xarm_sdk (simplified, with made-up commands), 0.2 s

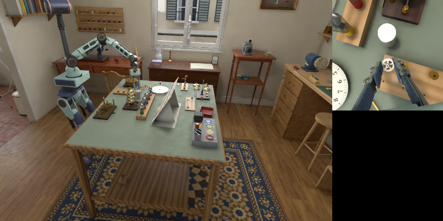R 637 70 86, 16 -25 -96, -84 -54 0, 30. Base. Camera 1183 -1716 890, -12 86 -50, 99 15 2
arm.set_servo_cartesian([636.9, 69.6, 86.4, 180.0, -17.1, -57.3])
arm.set_gripper_position(185)
base.move(0.0, 0.0, 0.0)

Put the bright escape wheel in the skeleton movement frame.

arm.set_servo_cartesian([636.8, 69.6, 81.3, 180.0, -17.1, -57.3])
base.move(-0.1, -0.1, 0.0)
